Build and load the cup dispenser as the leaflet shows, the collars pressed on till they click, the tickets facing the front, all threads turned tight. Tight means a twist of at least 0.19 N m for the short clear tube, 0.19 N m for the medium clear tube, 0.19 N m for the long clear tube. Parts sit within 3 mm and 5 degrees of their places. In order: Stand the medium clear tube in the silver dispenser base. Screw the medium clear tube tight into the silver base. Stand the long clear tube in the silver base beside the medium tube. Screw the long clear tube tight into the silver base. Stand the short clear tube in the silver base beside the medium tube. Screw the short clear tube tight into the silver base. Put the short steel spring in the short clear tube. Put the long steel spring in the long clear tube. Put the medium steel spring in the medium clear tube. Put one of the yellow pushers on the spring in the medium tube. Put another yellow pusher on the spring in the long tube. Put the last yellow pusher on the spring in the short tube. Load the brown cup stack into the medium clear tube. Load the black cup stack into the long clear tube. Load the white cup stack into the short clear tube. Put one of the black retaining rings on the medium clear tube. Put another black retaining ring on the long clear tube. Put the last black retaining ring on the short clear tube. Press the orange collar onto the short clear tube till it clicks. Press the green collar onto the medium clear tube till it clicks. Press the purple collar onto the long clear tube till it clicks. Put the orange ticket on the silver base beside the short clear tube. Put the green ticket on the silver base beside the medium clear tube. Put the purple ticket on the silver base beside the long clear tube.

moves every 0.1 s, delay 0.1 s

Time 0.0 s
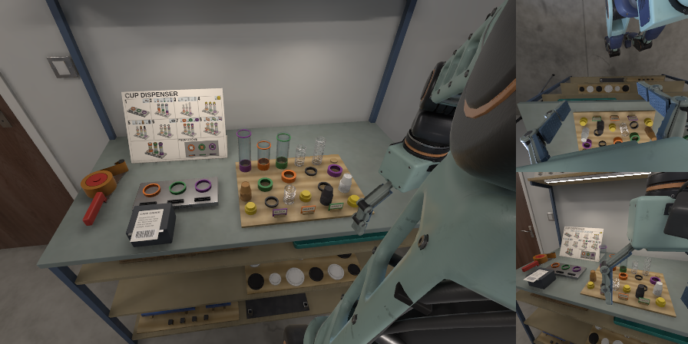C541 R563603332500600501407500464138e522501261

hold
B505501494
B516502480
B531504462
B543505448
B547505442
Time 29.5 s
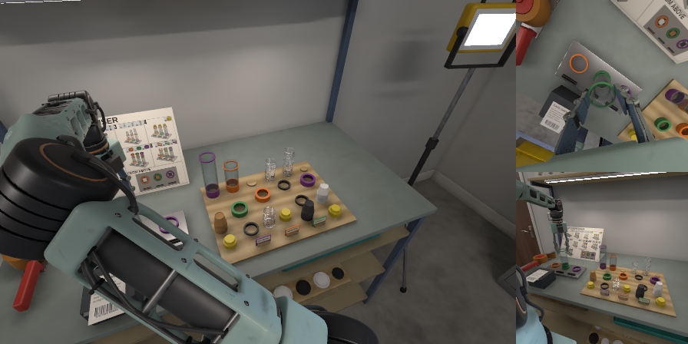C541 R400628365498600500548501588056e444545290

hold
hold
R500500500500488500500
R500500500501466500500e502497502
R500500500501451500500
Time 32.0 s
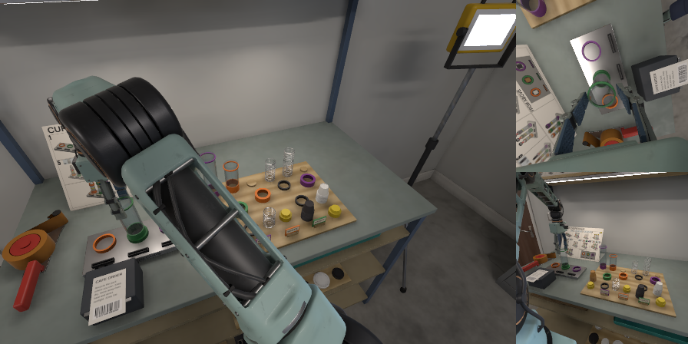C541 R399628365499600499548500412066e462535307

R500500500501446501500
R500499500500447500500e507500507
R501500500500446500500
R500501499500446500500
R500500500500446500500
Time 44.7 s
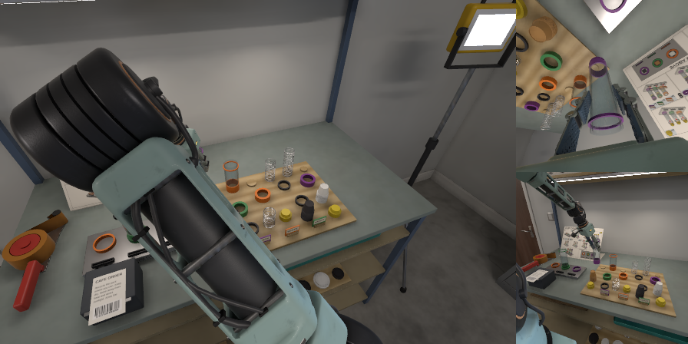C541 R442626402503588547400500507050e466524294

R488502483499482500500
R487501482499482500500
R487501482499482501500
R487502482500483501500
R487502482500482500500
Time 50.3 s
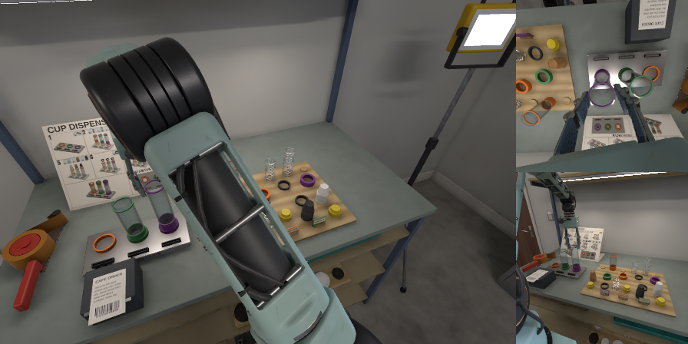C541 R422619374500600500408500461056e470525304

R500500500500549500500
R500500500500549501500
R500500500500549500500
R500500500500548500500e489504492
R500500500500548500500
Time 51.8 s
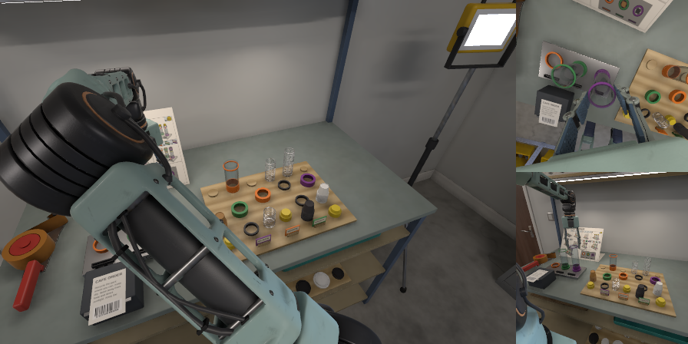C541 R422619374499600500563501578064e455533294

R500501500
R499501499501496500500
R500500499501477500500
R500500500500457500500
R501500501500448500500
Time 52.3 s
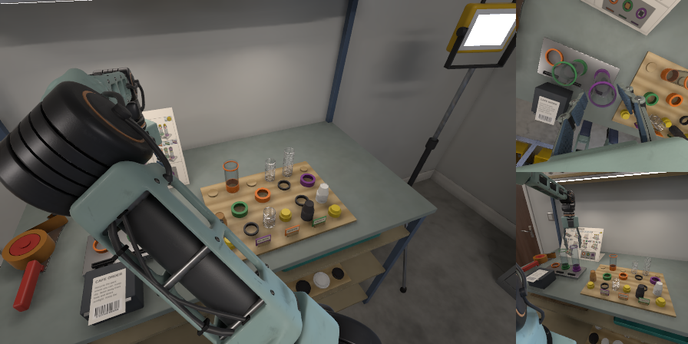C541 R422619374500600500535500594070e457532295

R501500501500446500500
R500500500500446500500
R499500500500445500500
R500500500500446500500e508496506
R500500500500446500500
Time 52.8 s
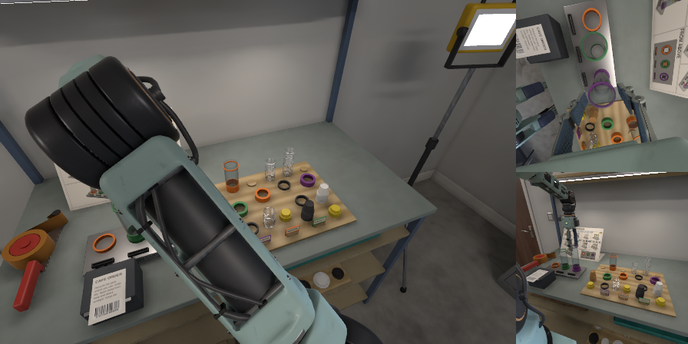C541 R422619374499600500438499579070e463528299

R500500500500446500500
R501500500500447500500
R500500500500446500500
R500500500500446499500
R500500500500446499500
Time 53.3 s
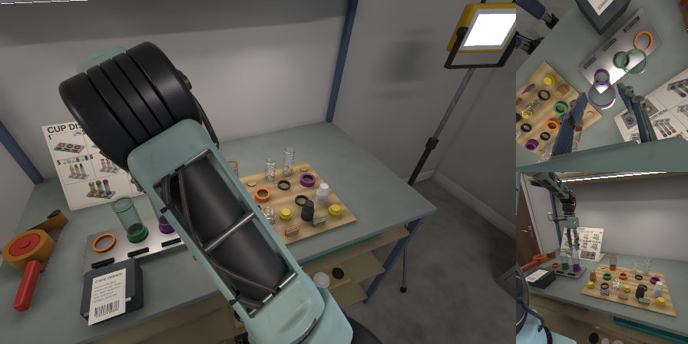C541 R422619374499600501401500488070e469526303

R500500500500446500500
R500500500500446500500
R500500500500446500500e507498506
R500500500499446500500
R500500500499446499500
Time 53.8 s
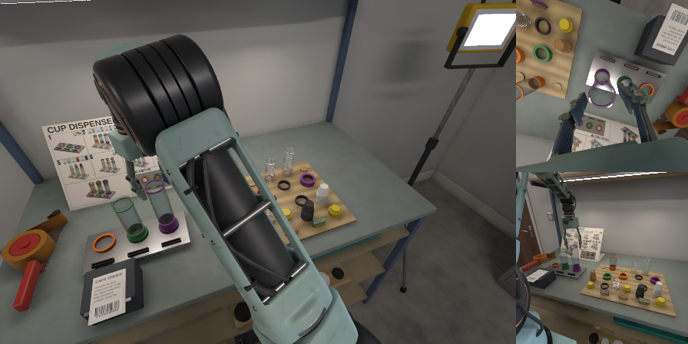C541 R422619374499600500459500409070e474525307

R500500500500446500500
R500500500500446500500
R500500500500446500500
R500501500500446500500
R500501500500447500500
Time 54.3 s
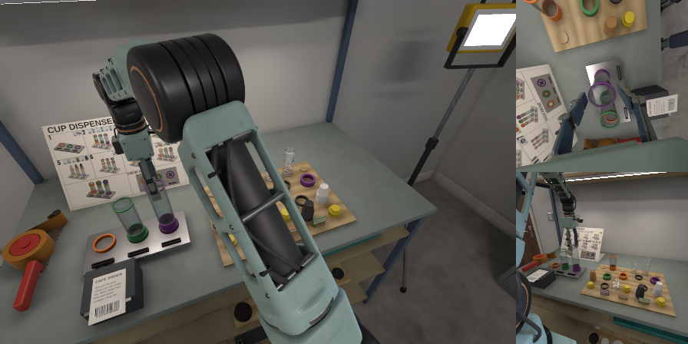C541 R422619374499600500557501418070e479525311

R500500500500447500500
R500500500500446500500e506501506
R500500500500446500500
R500500500500446500500
R501500500500450500500
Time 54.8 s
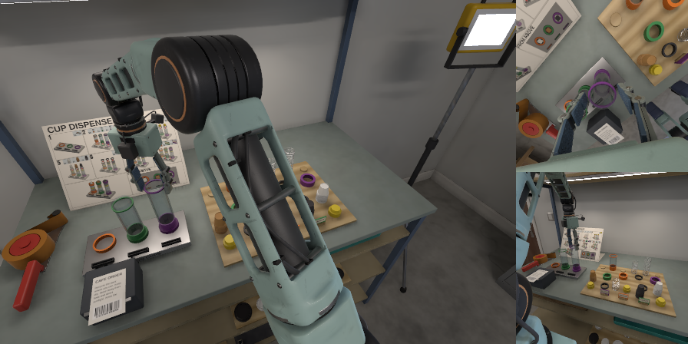C541 R422619374499600500600501506070e483525315

R500500500500469500500
R500500500500489500500
hold
R500500500
R500500500500501500478
R499500499
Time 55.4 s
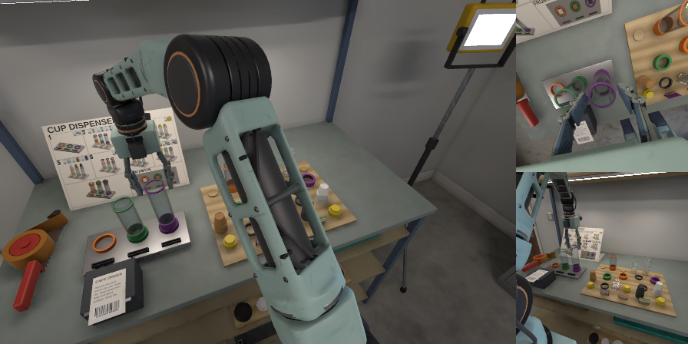C541 R422619374499600500594501533070e484525316

R499500499499504500500
R499500500499522500500
R499500500500543501500
R499500500500553501500
R499500500500554500500
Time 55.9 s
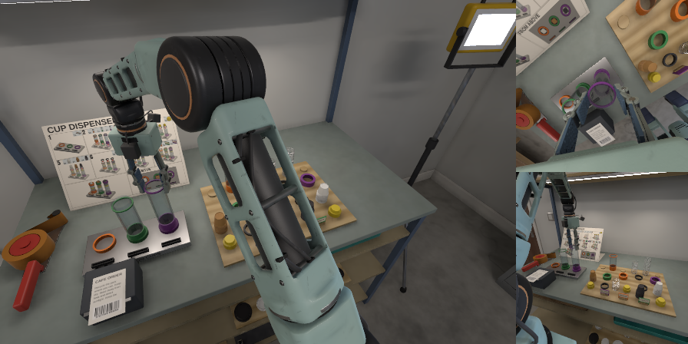C541 R422619374499600500598501480055e482525314

R500500500500554500500
R500500500500554500504
R500500500500553500500e489499490
R500500500500553500500
R500500500500554500500
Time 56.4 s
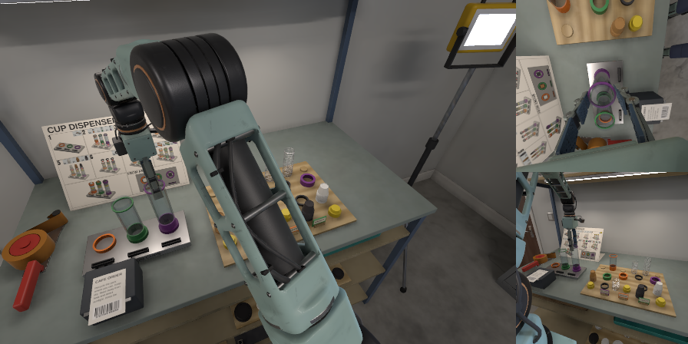C541 R422619374498600500534500406055e477524310

R500500500500554500500
R500500500500554500500
R500499500499554499500
R500499500499554500500
R500499500499554500500
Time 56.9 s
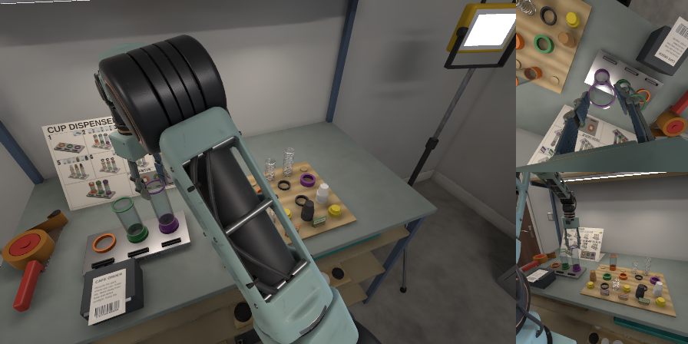C541 R422620374499600500437499422055e473525306

R500499500500555500500
R500499499500554500500
R500499499500554500500e489503491
R500499499500554500500
R500499499500555500500
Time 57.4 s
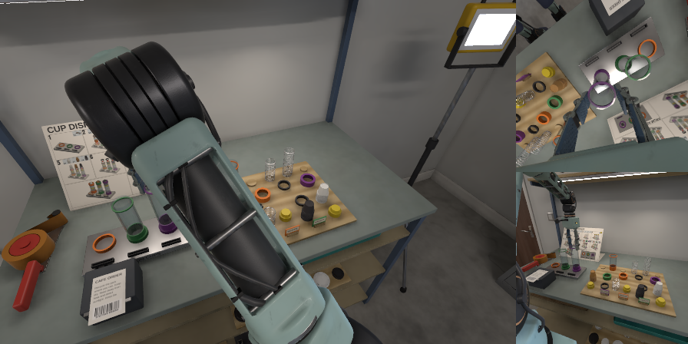C541 R422620374499600500401499513055e467527302

R500499500500555500500
R499499500500554500500
R499499499500554500500
R499499499500554500500
R499499500500554500500e487507492
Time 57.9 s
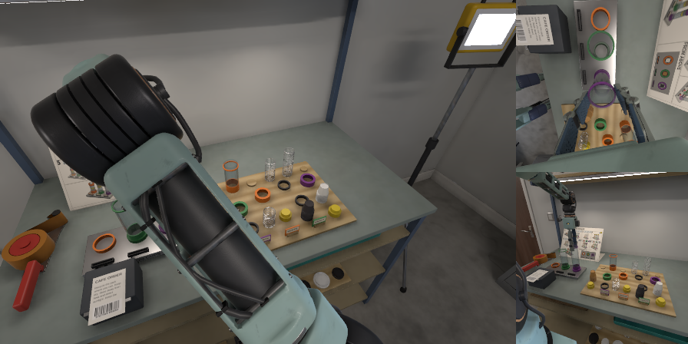C541 R422620374499600500460499592055e462529298

R499499500499554500500
R499499500499554500500
R499499500499554500500
R499499500499550500510
R499499500499532500500
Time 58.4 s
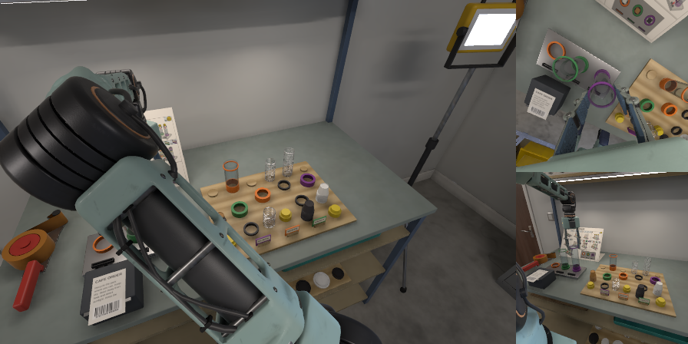C541 R422620374499600500556501583057e456532294

hold
hold
R501501500500496500500
R500500500500477500500
R500500500501457500500
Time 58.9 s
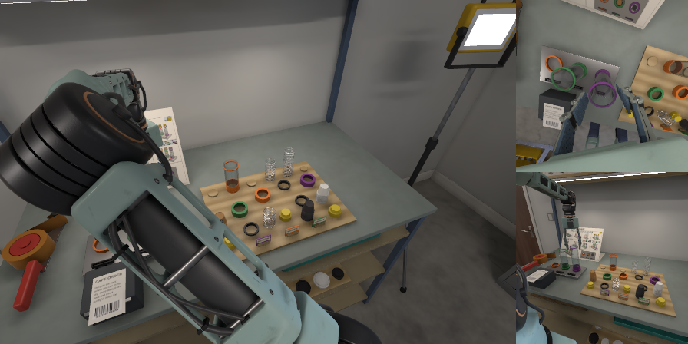C541 R421620374499600500552501585066e456532295

R501500501501447500500e508494504
R501500500500446500500
R500500500500446500500
R500500500500446500500
R500500500500445500500
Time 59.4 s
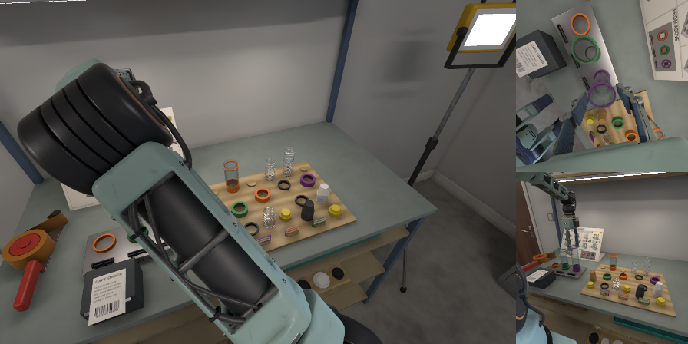C541 R422620374499600500455500590066e462529298

R500500500500446500500
R500499500501447501500
R500500500501446501500
R500500500500445500500
R500500500500445499500e507498506
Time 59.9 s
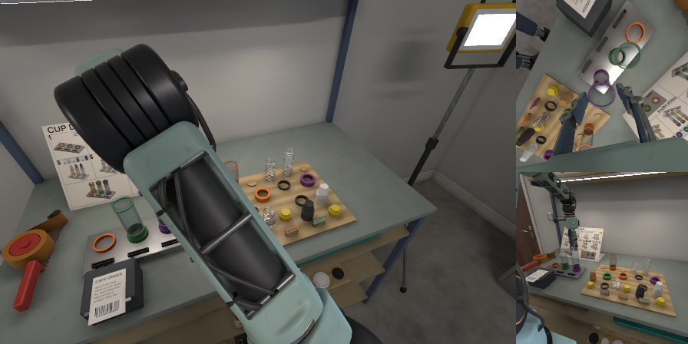C541 R421620374499600500400499508066e468526302

R500500500500446500500
R500500499500447500500
R501500501500446500500
R500500500500447500500
R500500500500447500500
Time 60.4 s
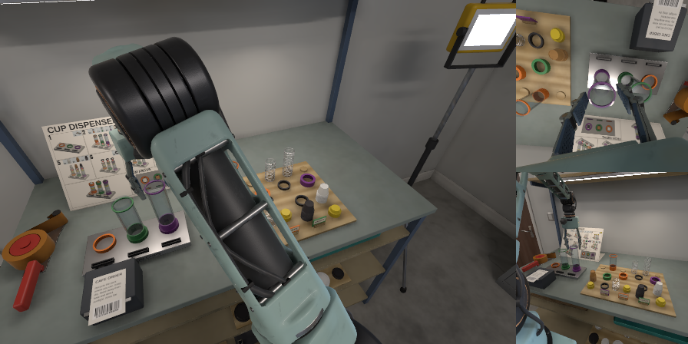C541 R422620374499600500442499419066e473525306

R500500500500446500500
R500500500500446500500
R500500500500447501500e507499505
R500500500500447501500
R500501500500446500500
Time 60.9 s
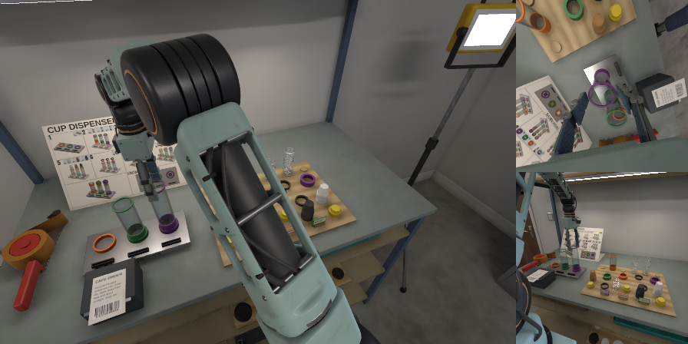C541 R422620374498600500539500408066e477525310

R500501500501446500500
R500500500500446500500
R500499499500445500500
R500500500500446500500
R500501500500446500500
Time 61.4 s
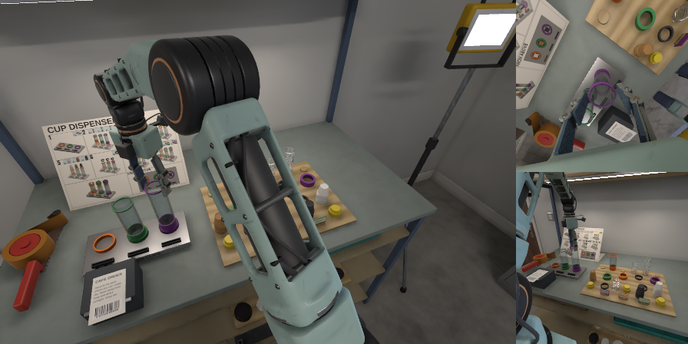C541 R422620374499600500599501486066e482525315

R499500500500450500500
R499500500500469500500
R500500500500490501500
hold
R501500500500500500500
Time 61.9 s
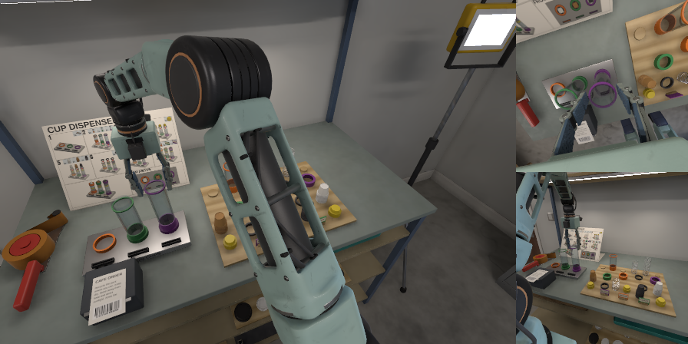C541 R422620374498600500594502533066e485526317

R500500500
R500500500500500500482
hold
hold
hold
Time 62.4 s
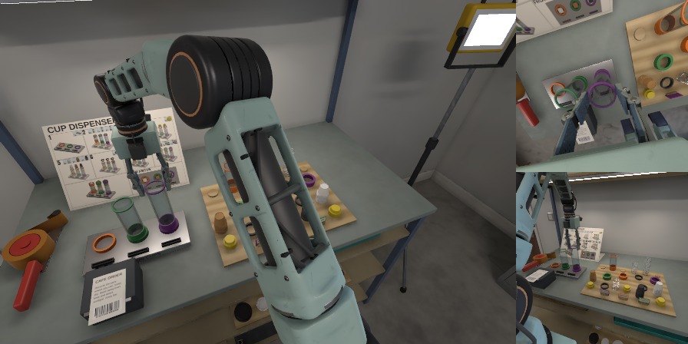C541 R422620374499600500594501533055e485526317

hold
hold
R499500500500504500500
R499500500500523500504
R499500500500543500500
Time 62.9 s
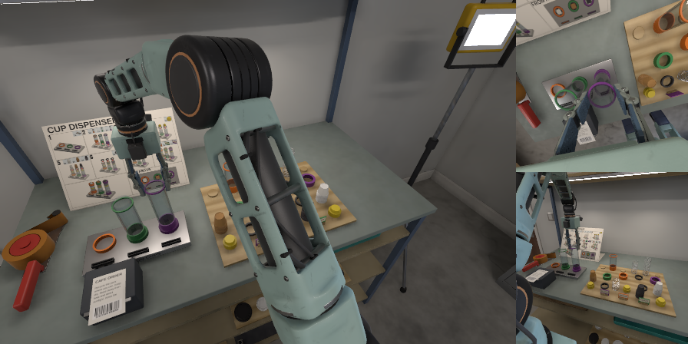C541 R422620374499600500598501519055e484525316

R499500500500552500500e489498490
R499500500500555500500
R499500500500554500500
R499500500500554500500
R499500500500554500500
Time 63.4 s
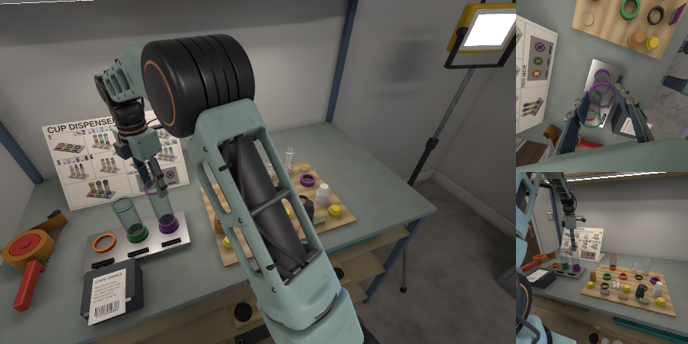C541 R422620374499600500569501427055e479525311

R499500500499554500500
R499500500499554500500
R499500500499554500500
R499500500499554500500
R499500500499554500500e488502492
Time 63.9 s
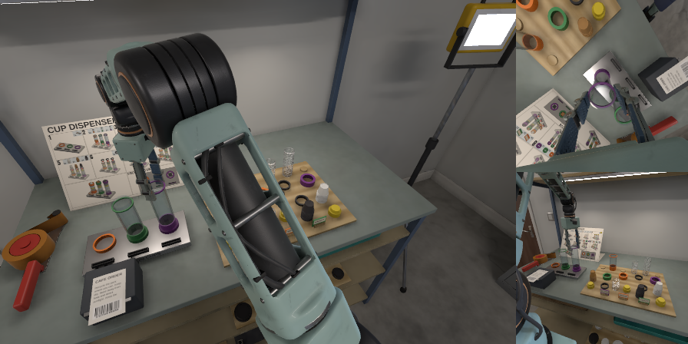C541 R422620374499600501473500404055e475525308

R499500500499554500500
R499500500499554500500
R499500500499554500500
R500499500499555501500
R500499500499555501500
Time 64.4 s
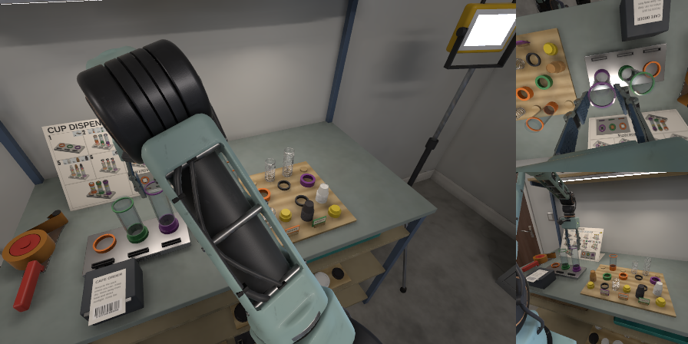C541 R422621374499600500404499473055e469526303

R499499500499554501500
R499499500500554500500
R500499500500554500500e488505491
R500499500500554500500
R500499500500554500500
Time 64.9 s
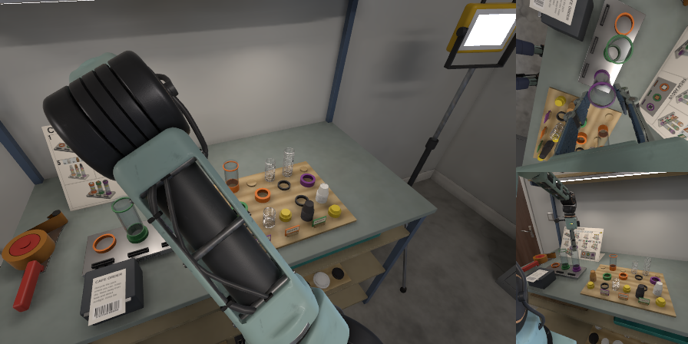C541 R422621374499600500427499569055e463528299

R500499500500553500500
R500499500500554500500
R500499500500555500500
R499499500499554499500
R499499500499554499500
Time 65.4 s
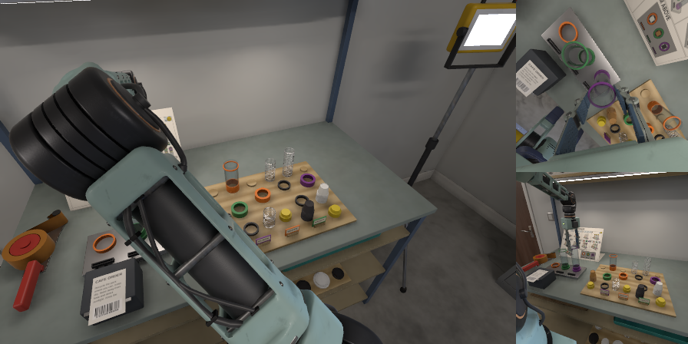C541 R422621374499600500521500598055e458531296

R500499500499550500511e488509493
R500499500500532500500
hold
hold
R501500500500496500500
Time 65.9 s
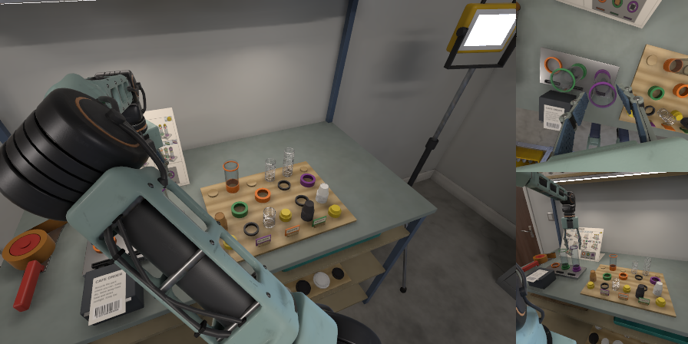C541 R422621374499600500564501577066e455534294

R500500500500477500500
R500500500500457500500
R500501500500448500500
R500500500500446500500
R500500500500446500500
